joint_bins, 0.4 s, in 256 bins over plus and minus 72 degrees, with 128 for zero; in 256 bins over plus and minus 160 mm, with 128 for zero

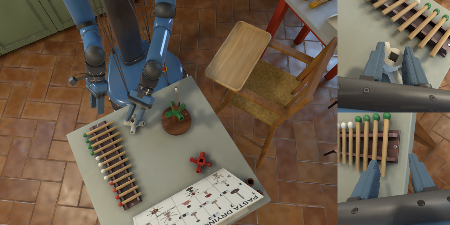R joints 7 -8 131 -20 -90 -111, 453 -338 879, 47 -40 -79, -88 -23 -41, 48. L joints -37 20 80 24 -44 152, 565 -233 852, 48 -72 -50, -83 -56 1, 31. Torso joints 613. Base. Camera 980 -258 1859, -34 16 -93, 48 88 -3

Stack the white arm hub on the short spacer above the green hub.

128 128 128 128 128 128 130 130 130 143 126 111 132 71 128 128 128 128
